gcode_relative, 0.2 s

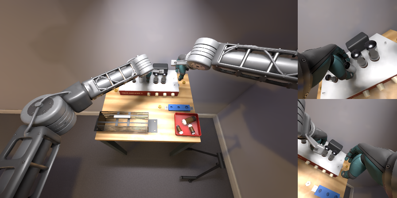R 630 -141 217, 0 0 -100, 100 -1 0, 39, tips 16 20 124, 24 74 126, 6 74 125, -10 40 66. L 710 14 100, 2 -2 -100, -100 0 -2, 40, tips 15 -20 124, 24 -75 126, 7 -74 125, -10 -40 66. Head 1 59. Camera 228 1 648, 51 1 -86, 2 -100 0

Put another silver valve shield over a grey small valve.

T1 G91 G1 X0.0 Y0.0 Z0.0 A0.0 B0.0 C0.0 S39.6
T2 G91 G1 X0.4 Y1.0 Z18.4 A0.0 B0.0 C0.0 S39.8
